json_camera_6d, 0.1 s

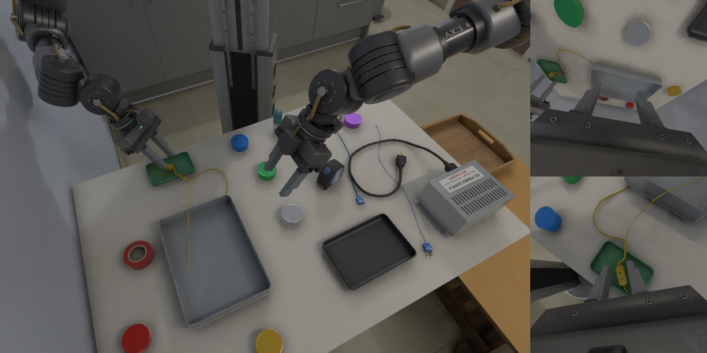R -258 -48 810, 47 63 61, -31 77 -56, 29. L 26 3 641, -45 68 57, 44 73 -53, 61. Base. Camera 681, 0 -59 -81
{"right": {"position": [-0.258, -0.048, 0.810], "rotation": [0.827, -0.074, -0.558, -0.308, 0.770, -0.559], "gripper": 0.029}, "left": {"position": [0.026, 0.003, 0.641], "rotation": [0.778, -0.013, 0.628, 0.437, 0.729, -0.526], "gripper": 0.061}, "base": [0.000, 0.000, 0.000]}

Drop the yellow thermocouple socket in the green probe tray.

{"right": {"position": [-0.272, -0.082, 0.768], "rotation": [0.827, -0.073, -0.558, -0.308, 0.771, -0.557], "gripper": 0.029}, "left": {"position": [0.026, 0.003, 0.641], "rotation": [0.778, -0.013, 0.628, 0.437, 0.729, -0.526], "gripper": 0.061}, "base": [0.000, 0.000, 0.000]}
